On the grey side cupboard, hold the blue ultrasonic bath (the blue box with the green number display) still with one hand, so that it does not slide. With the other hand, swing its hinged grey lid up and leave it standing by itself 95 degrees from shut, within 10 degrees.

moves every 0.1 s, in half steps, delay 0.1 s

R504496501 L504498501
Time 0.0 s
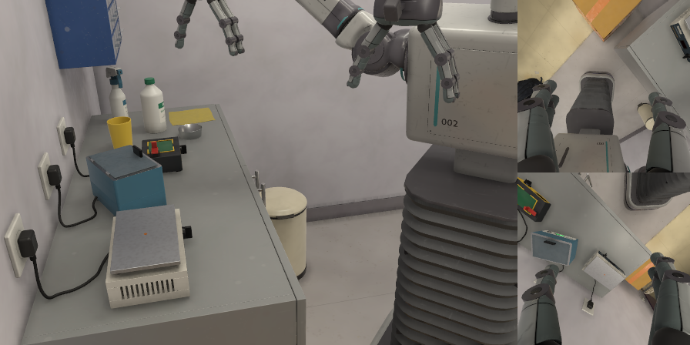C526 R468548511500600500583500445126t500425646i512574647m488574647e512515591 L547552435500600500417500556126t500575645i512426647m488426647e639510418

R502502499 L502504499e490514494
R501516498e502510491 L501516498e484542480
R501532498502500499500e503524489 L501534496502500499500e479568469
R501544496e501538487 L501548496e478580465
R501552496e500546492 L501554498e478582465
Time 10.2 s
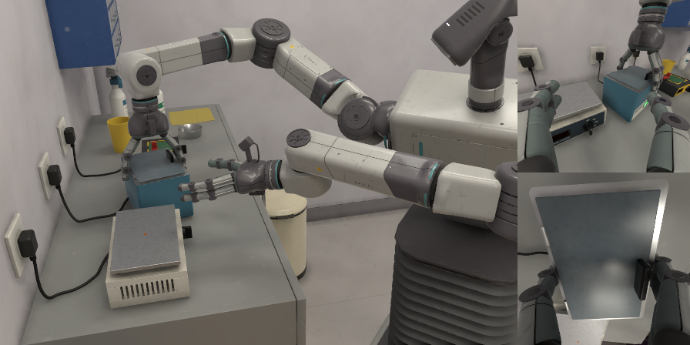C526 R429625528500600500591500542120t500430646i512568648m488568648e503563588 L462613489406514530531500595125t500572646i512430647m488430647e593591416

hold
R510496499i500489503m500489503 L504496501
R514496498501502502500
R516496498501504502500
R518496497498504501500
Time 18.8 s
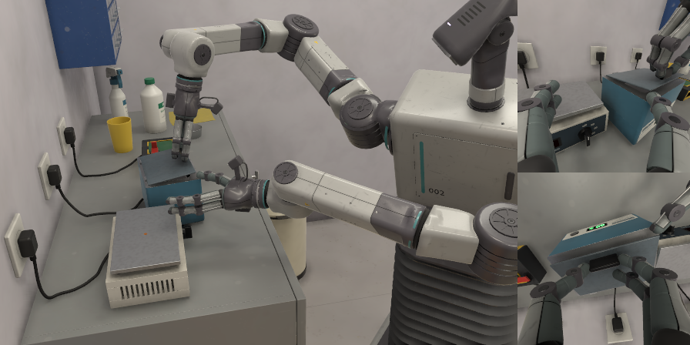C526 R445612527479597492510494401034t500473645i512528647m488520645e521564602 L455621491405506530530499595125t500572646i512430647m488430647e590614422

R484462494503500495500t500509498i500490498m500499500
R481462493503500495500e462500475
R477464492502500493500e460502474
R475468490 Lt500500499
R473470491503500495500
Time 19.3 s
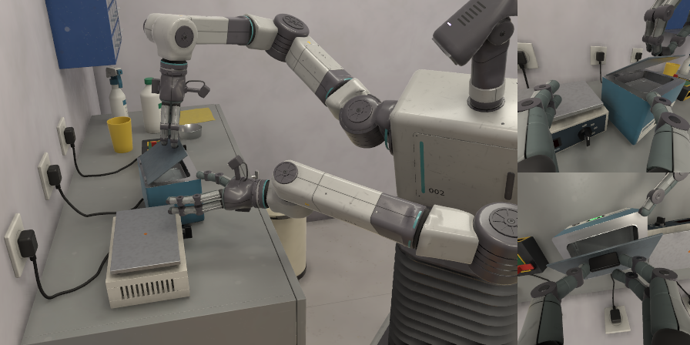C526 R440603526485599494510496401033t500473645i512528647m488519645e514562597 L455621491405506530530499595125t500572646i512430647m488430647e590614422

R470472490503500495500
R468476488501500496500
R468478488501500496500
R465482487503500495500
R463486487503500495500
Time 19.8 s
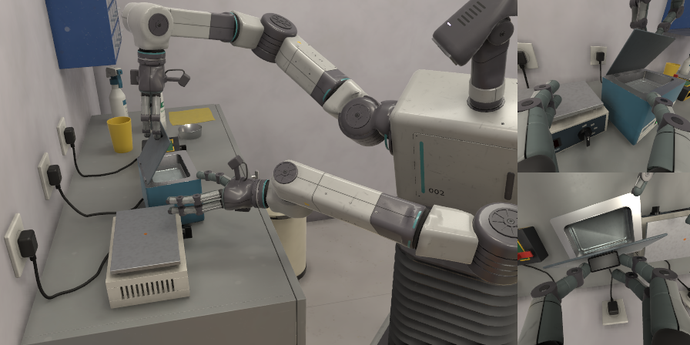C526 R431597523490599496510497401033t500473645i512529647m488519645e506560589 L455621491405506530530499595125t500571645i512430647m488430647e590614422

R465490487501500496500 Lt500500501
R463494487501500496500
R463496485503500495500
R465500487503500495500
R470502488501500496500
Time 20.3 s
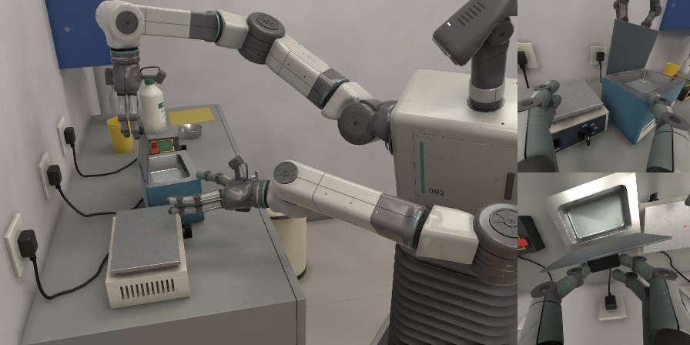C526 R421595519496600498510499400033t500473645i512529647m488519645e497558577 L455621491405506530530499595125t500572646i512430647m488430647e590614422

R475504490
R481504491501500498500
R488502493
R493502496
R498500499t500508498i500488497
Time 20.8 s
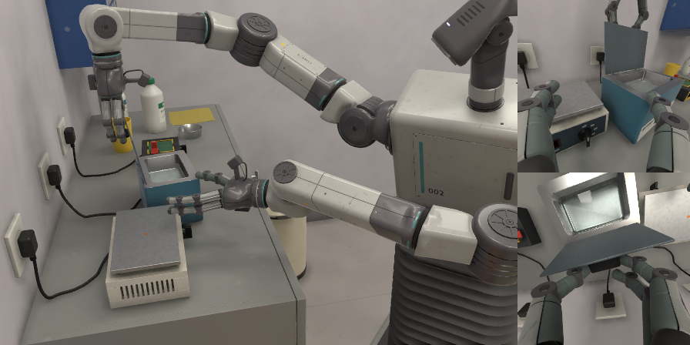C526 R414597517500600499510499400033t500473645i512529647m488519645e493557569 L454621491405506530530499595125t500571646i512430647m488430647e590614422

hold
hold
hold
R504498501500500500500 Lt500501499
hold
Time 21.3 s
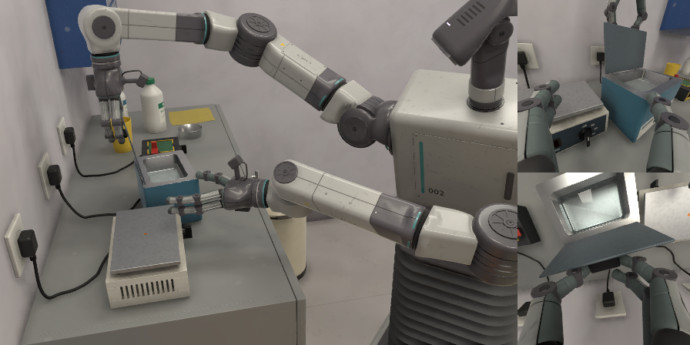C526 R413597517499600499510499401033t500473645i512528647m488519645e492557568 L455621491405506530530499595125t500572646i512430647m488430647e590614422

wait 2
Rt500505499i500493499 Lt500499500
Rt500501500i500499500
Rt500499500i500501500m500501500 Lt500498501
Rt500499500i500502500m500502500
Rt500498500i500502500m500503500 Lt500498501
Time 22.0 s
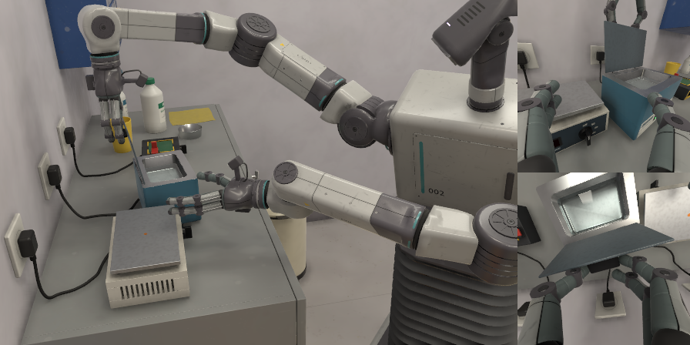C526 R413597517500600499510499401036t500471645i512529647m488519645e492557568 L455621491405507530530500595126t500573645i512430647m488430647e590614422

Rt500498500i500503500m500504500
R504496501t500495500i500505500m500510501 Lt500497501
Rt500494500i500503500m500510501
Rm500508501
Rt500498500m500505501
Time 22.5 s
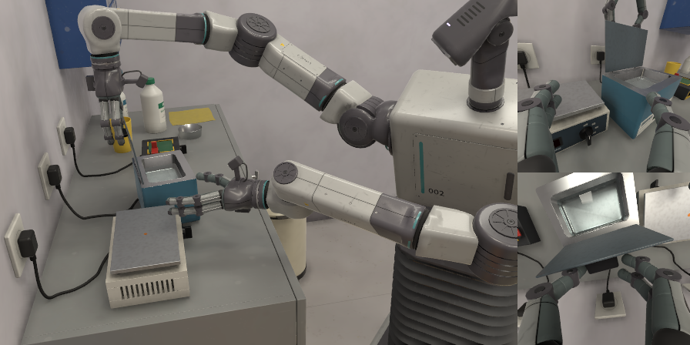C526 R413597517500600499510499401048t500466645i512533647m488529646e492557568 L455621490405507530530500595125t500571646i512430647m488430647e590614421

R504494501499500502500t500497500i500503500m500506500 L504494501t500503501i500496500m500496500
R506488500498500507500t500491500i500509500m500511500 L508488500t500504500
R509480502496500514500i500509500m500510500 L514482498e503502495
R509472504493500519500t500494500 L520478498e506508492
R511466503492502523500 L526476495e510504485
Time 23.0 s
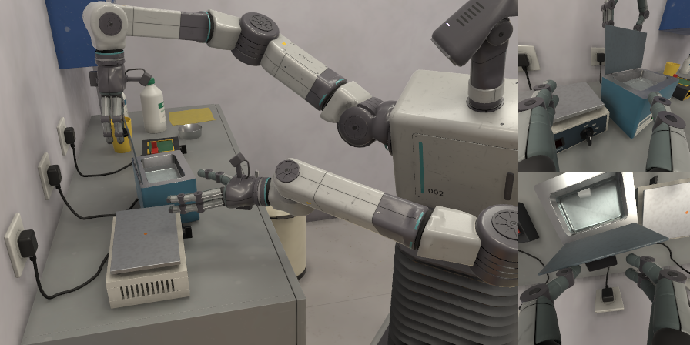C526 R414594517491599496510497401068t500457645i512541647m488541647e495557573 L457619490405507530530500595126t500574646i512425647m488425647e592614420

R516462504491500527500 L535474490t500501500
R523460508490500530500m500501500 L541474491
R537458515490500530500 L542476488
R553458518490500525500 L545478490
R567464523 L547482489
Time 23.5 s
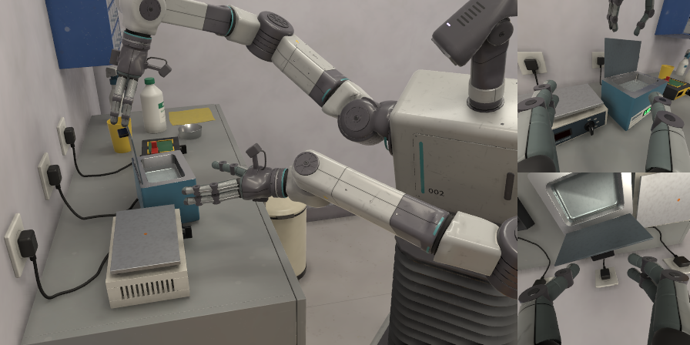C526 R421584519465593488511491401069t500456646i512542647m488543647e506559589 L467613487405507530530500595126t500575646i512426647m488426647e597615411

R573472525 L547486489
R575476525 L546486487
R569476524 L542486488
R555478520 L535488490
R537484513 L524494495
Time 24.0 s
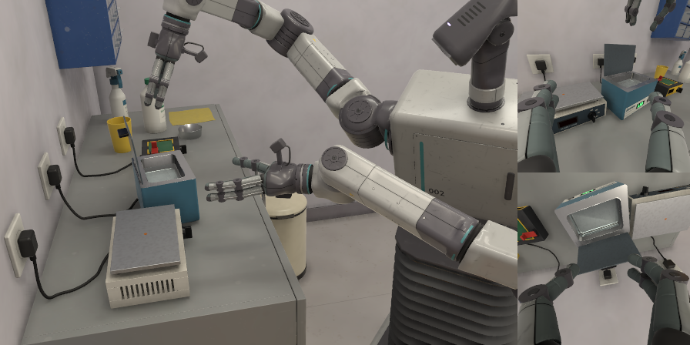C526 R437578525464592487511491401069t500456646i512542647m488543647e517559597 L477610484405507530530500595126t500575646i512426647m488426647e603617405

R518494505 L512496499
R507498502
hold
hold
R506502500502492501500t500505500i500496500m500496500
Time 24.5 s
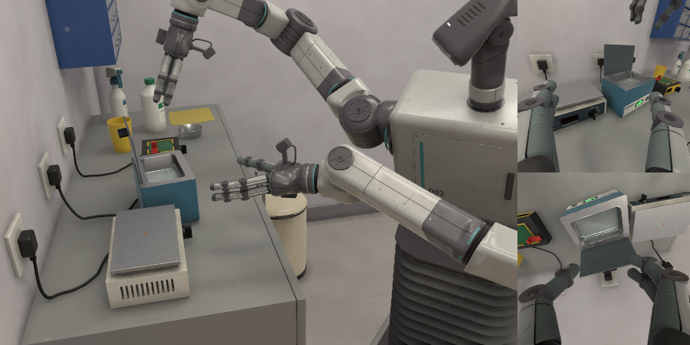C526 R440577526464593487511491401069t500456646i512542647m488543647e520559598 L479610483405507530530500595126t500575646i512426647m488426647e605617403

R508510498504484501500t500510500i500490500m500490500
R511520495506474498500t500512500i500488500m500488500
R513524494508468498500t500507500i500493500m500493500
R515528494508464498500t500505499i500496499m500496499
R513526494508464498500t500502500i500498500m500498500
